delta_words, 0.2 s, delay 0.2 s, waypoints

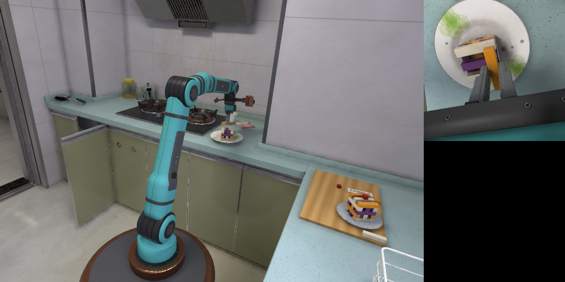R 132 540 1583, 0 100 0, 0 0 100, 15. Base. Camera 1030, 2 39 92, 100 -6 0

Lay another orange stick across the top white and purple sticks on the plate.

R right 1 down 21 tipaway 0 close 2 B500500500
